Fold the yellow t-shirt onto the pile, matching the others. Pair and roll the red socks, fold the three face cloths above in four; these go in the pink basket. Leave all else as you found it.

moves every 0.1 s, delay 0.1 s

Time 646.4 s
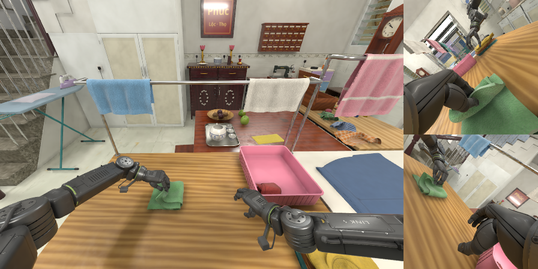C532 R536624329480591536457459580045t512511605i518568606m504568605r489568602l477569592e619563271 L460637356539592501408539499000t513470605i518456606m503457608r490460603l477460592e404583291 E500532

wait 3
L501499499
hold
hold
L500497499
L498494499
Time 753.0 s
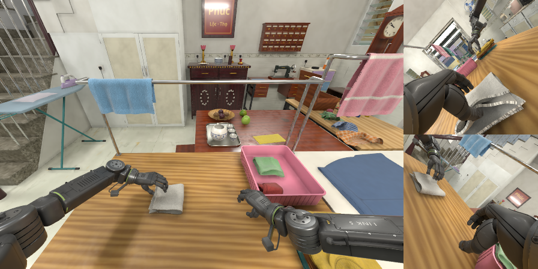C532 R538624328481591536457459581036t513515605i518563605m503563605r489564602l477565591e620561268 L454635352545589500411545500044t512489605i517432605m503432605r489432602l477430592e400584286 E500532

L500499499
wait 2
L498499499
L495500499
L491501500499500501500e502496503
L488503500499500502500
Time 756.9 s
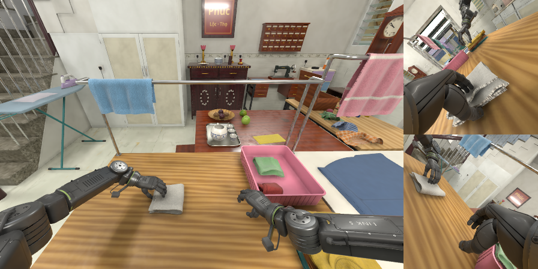C532 R538624329481591536457459581036t513515605i518563605m503563605r489564602l477565591e620561269 L451644353531595499405531502044t513489604i517432605m503432605r489432602l477430592e402584289 E500532

L503501499501500509500
L503501499500500508500t499501500e501490504
L502501499500500507500t499500500
Lm500500501
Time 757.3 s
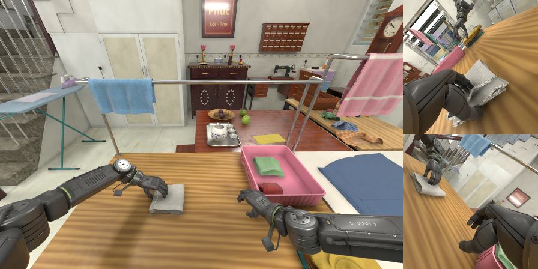C532 R538624329481591536457459581036t513515605i518563605m503563605r489564602l477565591e621561269 L451644353522598500402522502044t513489604i517433605m503432605r489433602l477430592e401582289 E500532

L501501499i501500501
hold
hold
Li500499500
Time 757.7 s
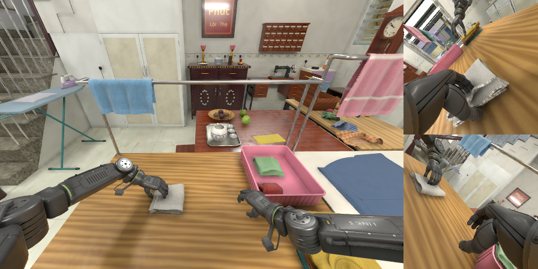C532 R538624329481591536457459581036t513515605i518563605m503563605r489564602l477565591e620561269 L452644353518598500402518502043t512489604i518433606m503433605r489433602l477430592e401580290 E500532

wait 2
L501501499t500495500i500505500m500505500r500505500l500504500
L502502499500500499500
L503503499500500498500t500495500i500506500m500505500r500505500l500504500
L503503499500500497500t500496500i500506500m500505500r500505500l500504500
L503502499500500496500t500496500i500506500m500505500r500505500l500504500
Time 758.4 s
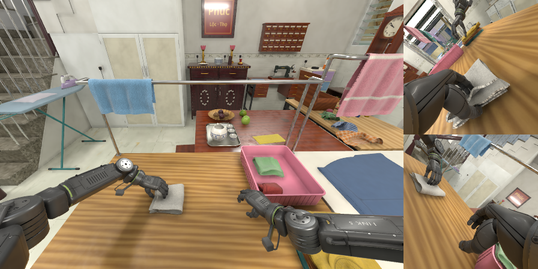C532 R538624329480591536457459581036t513515605i518563605m503563605r489564602l477565591e620561269 L452644353520598500402520502035t512485605i517437606m503437605r489437602l477435592e401580290 E500532

L503503499499500496500t500496500i500507500m500505500r500505500l500504500
L503503499499500495500t500495500i500507500m500505500r500505500l500504500
L503503499499500494500t500495500i500508499m500505500r500505500l500505500
L503503499500500493500t500494500i500508499m500505500r500505500l500505500
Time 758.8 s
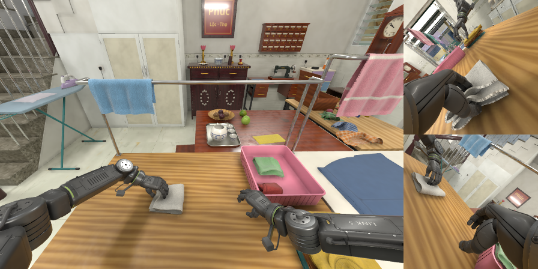C532 R538624329481591536457459581036t513515605i518563605m503563605r489564602l477565591e620561269 L454644353524597500403524502026t513481605i518443606m503442605r489443602l477440592e402582290 E500532

L502503499500500493500t500494499i500508499m500505500r500506500l500505500
L502503499500500491500t500493499i500507499m500505500r500506500l500505500
L502504498500500490500m500505500r500506500l500505500
L502504498500500487500t500499500i500502499m500505500r500507499l500505500
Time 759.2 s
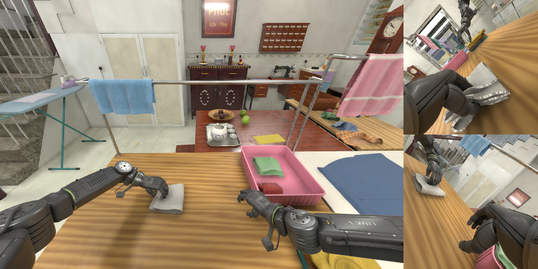C532 R538624329481591536457459581036t513515605i518563605m503563605r489564602l477565591e620561269 L455644353532595500405532502019t512479605i518447606m503446605r489448603l477446592e403584290 E500532

L502504498499500483500m500505500r501507499l500505500
L501504499499500484500m500506500r501507499l500505500
Lm500506500r501507499l500505500
L501504499500500494500m500507499r500507499l500506500
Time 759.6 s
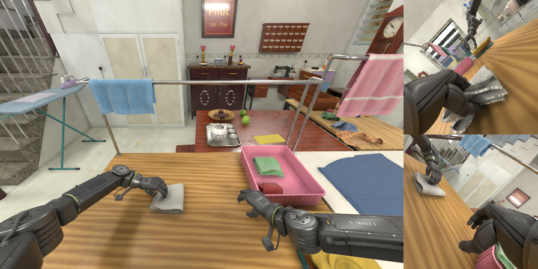C532 R538624329481591536457459581036t513515605i518563605m503563605r489564602l477565591e620562269 L455644353547588499412547502017t512478605i518448605m503450606r489454603l477452592e406588290 E500532

Lt500498500m500504499r500505499
L501503498t501486497i500507498m501506497r500501499l500500499
Lt503474491i499513495m501509495l500498500
Lt504467485i499517493m501512494r501501499l500498500
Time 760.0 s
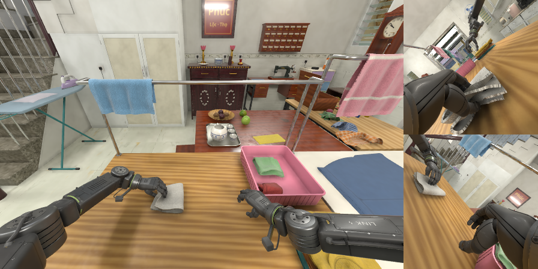C532 R538624329481591536457459581036t513515605i518563605m503563605r489564602l477565591e620561269 L456644353550587499413550502013t513476604i518449605m503451606r489455603l477456591e407590290 E500532

hold
L499502498i499516493r500502499l500501500
Lt504471486i499517493r501505498
Lm501513494l500502500
Lt504471486i501518493
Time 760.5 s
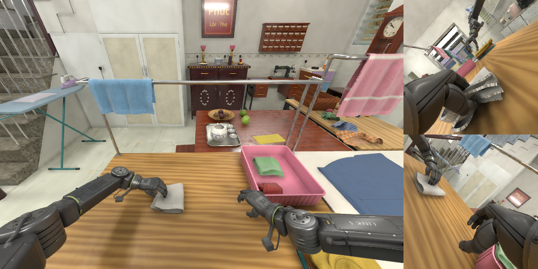C532 R538624329481591536457459581036t513515605i518563605m503563605r489564602l477565591e620561269 L456644353550587500413550502009t512472603i516450605m503451606r489455603l477456592e407590289 E500532

hold
L500499499500500500500t504470486
Lm499513494l500501500
L500497498500499500500m499514494
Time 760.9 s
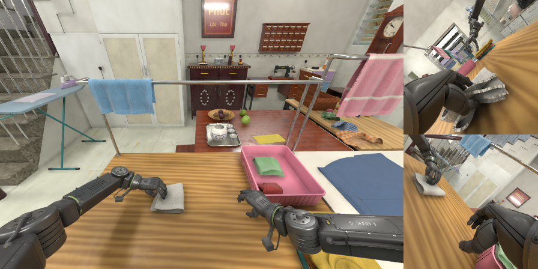C532 R538624329481591536457459581036t513515605i518563605m503563605r489564602l477565591e620561269 L456644353550587500413550502008t515473604i524452605m505452606r490455603l477457592e406590289 E500532

L501494498499498501500t502469485
L501489499499497501500l500501500
L502485499499496501500r500504498
L503482499500496501500t502468485m501513494
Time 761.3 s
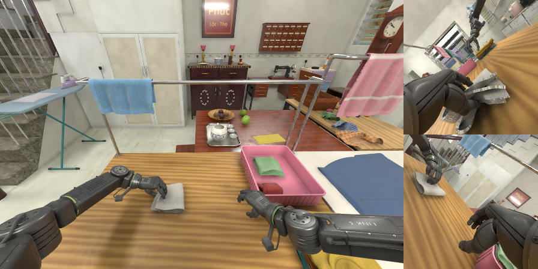C532 R538624328481591536457459581036t513515605i518563605m503563605r489564602l477565591e620561268 L456642353549587500413549500007t515473604i524453605m503453606r490457602l477458592e405589288 E500532

L503482499500496501500
L502485499
L502489499i492516493l500501500
hold
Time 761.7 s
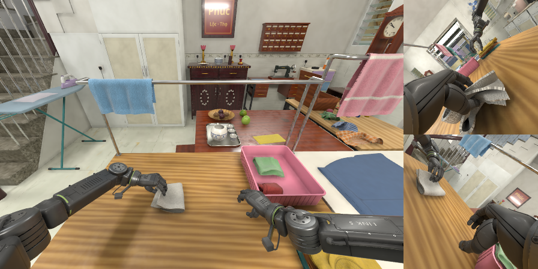C532 R538624328481591536457459581036t513515605i518563605m503563605r489564602l477565591e620561269 L457637353548588502412548497007t515472604i524452605m505453607r489457602l477458592e401587286 E500532

Li495518492
Li502520492
Lm500513494
hold
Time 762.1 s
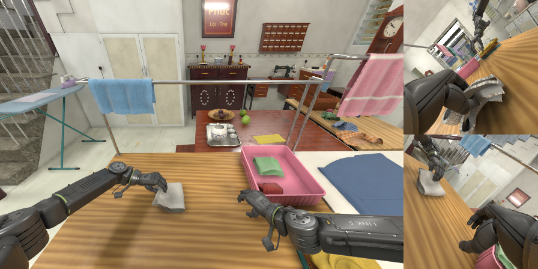C532 R538624328481591536457459581036t513515605i518563605m503563605r489564602l477565591e620561268 L457636353548588502412548497007t514472604i514451605m505454607r490458601l477459592e400586286 E500532

Lt503468484
Ll500501500
Li501519491m498513493
hold
hold
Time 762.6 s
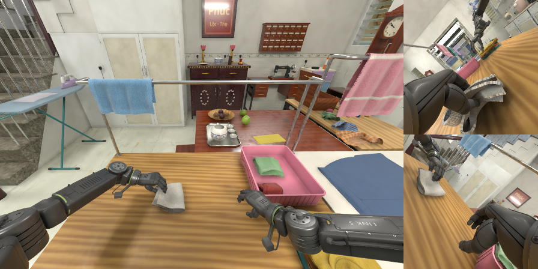C532 R538624328481591536457459581036t513515605i518563605m503563605r489564602l477565591e620561268 L457636353548588502412548497007t515472604i517452606m507454607r490458601l477460592e400586286 E500532

hold
R500498499 L501495500500498500500
R501497500 L503490502500496500500e498502497
R502494500499500499500 L507483504500494500500e496502495
R503493501 L510478505500492499500e494499495
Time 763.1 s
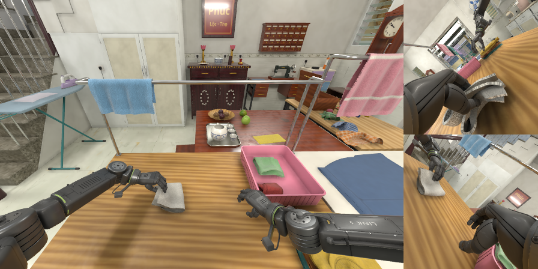C532 R538624329481591536457459581036t513515605i518563605m503563605r489564602l477565591e621561268 L458635353548588502412548495007t516472604i518452606m508454607r490458601l477460592e400586286 E500532

R503491501 L511474506500490499500
R504491502 L512473506500489499500
R504490502 L513473506501489499500
R504491502 L514474505501488499500
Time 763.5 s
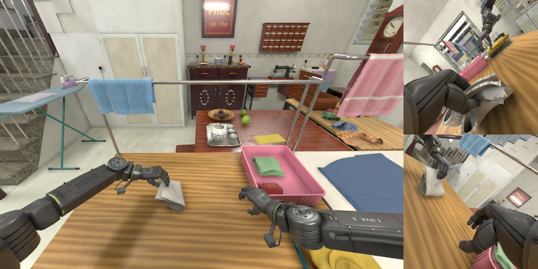C532 R539621329481592535456461581036t513515605i518563605m503563605r489564602l477565591e621560268 L461627356548587507414548486007t515472604i518452606m508454607r490458601l477460592e397585284 E500532

R504490502 L514475505501487499500
R505491502499500499500 L514475504501486498500
R505490503 L514475504501485498500
R506490503 L515475503501485498500
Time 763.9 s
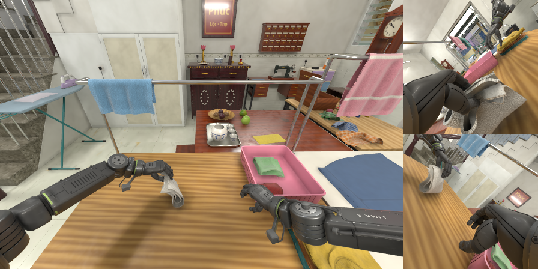C532 R541618330482592534456461581036t513515605i518563605m503563605r489564602l477565591e622558266 L465620358547587514417549475007t515472604i518452606m508454607r489458602l477460592e394582282 E500532

R506490503 L515476503501484498500i498519491
R506490503e503499493 L516477503501484498500
R506490503e503500494 L516478503501484498500e495476504
R506490503499500500500 L517478502501485498500
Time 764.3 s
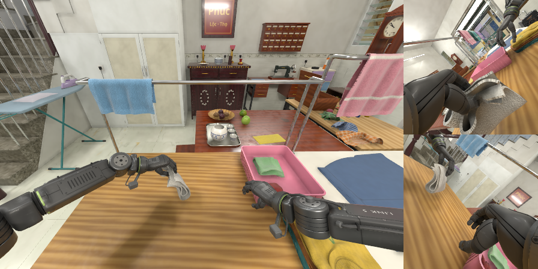C532 R542615331482592534456462581036t513515605i518563605m503563605r489564602l477565591e623556265 L470613360545586523423551461007t513472604i518452606m508454607r489457602l477460592e391578281 E500532

R507489504 L518478502501485498500
R507489504 L518479501501485498500
R506491503 L518481500501487498500
R505493502 L512484499501490498500
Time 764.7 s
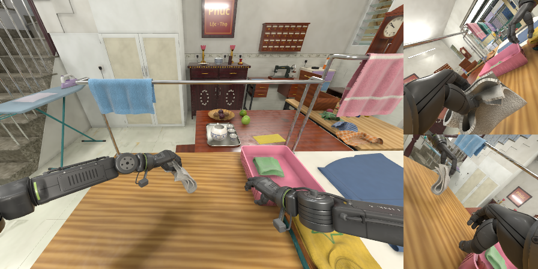C532 R545612333482593533456463582036t513515605i518563605m503563605r489564602l477565591e623555263 L476607361542585530431552450007t513472604i518452606m508454607r489457602l477460592e391567284 E500532

hold
R502497500 L499494499500496500500
hold
hold
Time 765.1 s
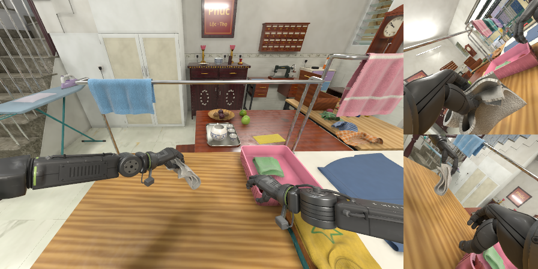C532 R545611334482593533456463582036t513515605i518563605m503563605r489564602l477565591e624555261 L478604361541585534435553446007t512472604i518452606m508454607r489457602l477460592e394550288 E500532

L499500499
hold
hold
hold
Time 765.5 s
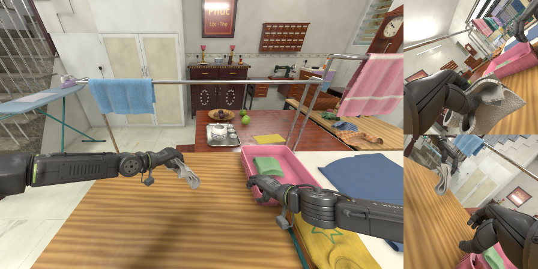C532 R546611334482593533456463582036t513515605i518563605m503563605r489564602l477565591e624555261 L478604361541585534435553445007t512472604i518452606m508454607r489457602l477460592e395548288 E500532

hold
hold
hold
hold
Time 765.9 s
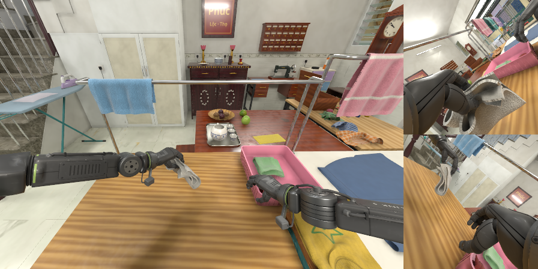C532 R546611333482593533456463582036t513515605i518563605m503563605r489564602l477565591e624555261 L478604361541585534435553445007t512472604i518452606m508454607r489457602l477460592e395548288 E500532

hold
hold
R500498500
R504492502
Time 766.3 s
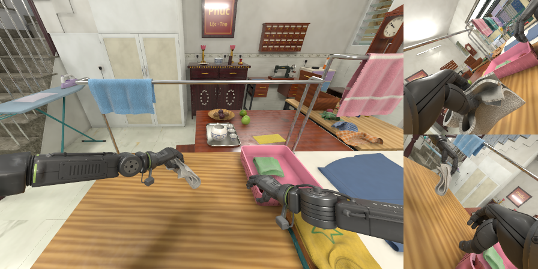C532 R546611333482593533456463582036t513515605i518563605m503563605r489564602l477565591e624555261 L478604361541585534435553445007t512472604i518452606m508454607r489457602l477460592e395548288 E500532

R509485506499501499500
R517474511e503492490
R522466516498501499500e504490488
R527461521498500499500e503491489
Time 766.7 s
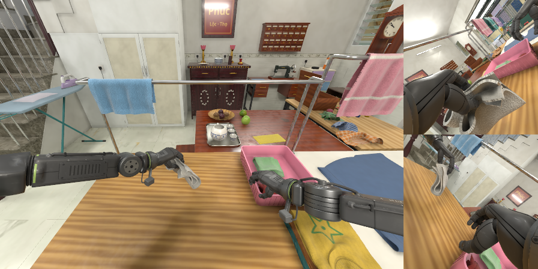C532 R549607336483593532456464582036t513515605i518563605m503563605r489564602l477565591e624553260 L478604361541585534435553445007t512472604i518452606m508454607r489457602l477460592e395548288 E500532

R528459523e502490491
R529459525499500499500 L500499499
R528459526499500499500
R528460528499500499500
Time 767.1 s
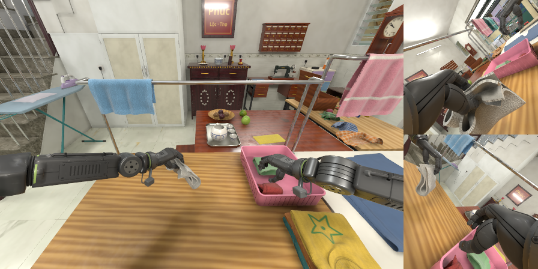C532 R558595343484594530456466583036t513515605i518563605m503563605r489564602l477565591e625550256 L477604361541585534435553445007t512472604i518452606m508454607r489457602l477460592e395548288 E500532

R528461530498500499500
R529463532
R528465532499500499500
R524470529499500499500
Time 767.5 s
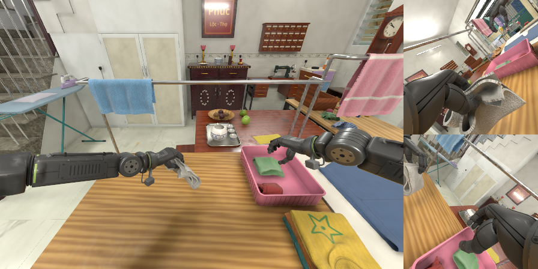C532 R567583353485595528456468584036t513515605i518563605m503563605r489564602l477565591e624546258 L478604361541585534435553445007t512472604i518452606m508454607r489457602l477460592e395548288 E500532

R519477524
R512485515
hold
hold
